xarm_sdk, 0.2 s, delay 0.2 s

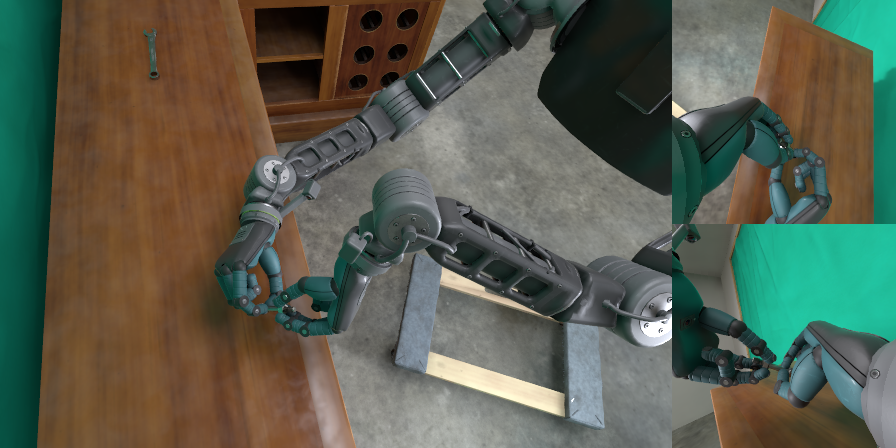R 735 -96 1055, 26 87 -42, 82 3 58, 0, tips 19 35 106, 20 50 107, 6 45 63, -10 43 56. L 710 -85 1078, 58 -59 -56, -9 -73 68, 4, tips 16 -39 123, 24 -58 125, 6 -57 124, -10 -42 56. Base. Camera 827 66 1629, -40 -33 -85, -78 62 13
right.set_servo_cartesian([735.4, -95.5, 1054.7, 125.7, -44.6, 136.4])
right.set_gripper_position(0)
right.move_thumb(18.5, 35.0, 105.8)
right.move_index(19.6, 50.1, 106.7)
right.move_middle(6.5, 44.6, 62.6)
right.move_ring(-10.0, 43.1, 56.1)
left.set_servo_cartesian([709.7, -84.6, 1078.0, 129.6, -28.5, 23.0])
left.set_gripper_position(36)
left.move_thumb(15.9, -38.5, 123.1)
left.move_index(23.8, -57.9, 124.8)
left.move_middle(5.6, -57.3, 124.2)
left.move_ring(-10.2, -42.3, 56.2)
base.move(0.0, 0.0, 0.0)

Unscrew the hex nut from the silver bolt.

right.set_servo_cartesian([735.8, -96.2, 1055.7, 125.7, -44.6, 136.4])
right.move_thumb(22.1, 53.8, 95.5)
right.move_index(24.4, 30.6, 88.2)
right.move_middle(6.4, 44.1, 62.8)
left.set_servo_cartesian([710.8, -83.6, 1080.5, 124.3, -1.4, 43.3])
left.set_gripper_position(0)
left.move_thumb(16.1, -49.4, 119.4)
left.move_index(22.6, -52.1, 122.4)
left.move_middle(5.6, -53.0, 122.2)
left.move_ring(-10.2, -43.3, 55.2)
base.move(-0.1, 0.1, 0.0)
